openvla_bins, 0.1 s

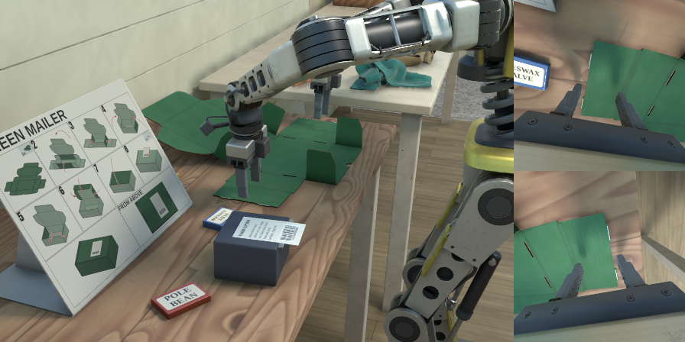R 185 -168 1817, -6 95 30, 38 -26 89, 60. L -16 28 1370, 4 86 50, 38 -48 79, 60. Base. Camera 612, 0 -92 -40

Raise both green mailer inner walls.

128 133 130 128 128 128 138 128 132 130 128 128 128 139 128 128 128
